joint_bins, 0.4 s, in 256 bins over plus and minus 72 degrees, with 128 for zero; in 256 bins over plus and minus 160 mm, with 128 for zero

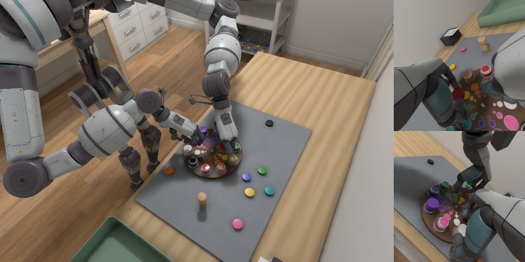R joints 42 40 -59 129 14 -82 55, 509 -47 71, 1 0 -100, 97 23 1, 28, tips 25 25 133, 25 92 135, 8 54 93. L joints 72 39 -81 108 39 -56 41, 647 10 71, 0 -1 -100, -82 57 0, 16, tips 25 -33 133, 26 -83 135, 9 -56 79. Torso joints 536. Base. Camera 930 -486 846, -42 50 -76, 82 56 -8

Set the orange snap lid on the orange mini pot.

124 154 132 130 144 156 114 61 128 128 128 128 128 128 128 128 128 128 113 127 126 121 118 137 1 128 128 128 128 128 128 128 128 128 128 128 128 128
